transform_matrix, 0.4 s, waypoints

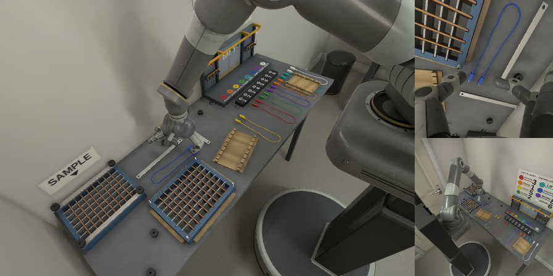R 601 242 886, 10 2 -99, 96 26 10, 51, tips 0 -46 173, 30 123 159, 0 28 160, -30 125 157. Base. Camera 165 565 1556, 43 -47 -77, -79 -61 -7
matrix: -0.264 0.960 0.098 0.601 0.965 0.263 0.022 0.242 -0.005 0.101 -0.995 0.886; gripper: 0.051; thumb: 0.000 -0.046 0.173; index: 0.030 0.123 0.159; middle: 0.000 0.028 0.160; ring: -0.030 0.125 0.157
base: 0.000 0.000 0.000

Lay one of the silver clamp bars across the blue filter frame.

matrix: -0.727 0.683 0.068 0.640 0.686 0.724 0.071 0.184 -0.001 0.098 -0.995 0.885; gripper: 0.032; thumb: 0.000 -0.030 0.158; index: 0.030 0.125 0.157; middle: 0.000 0.025 0.160; ring: -0.030 0.124 0.157
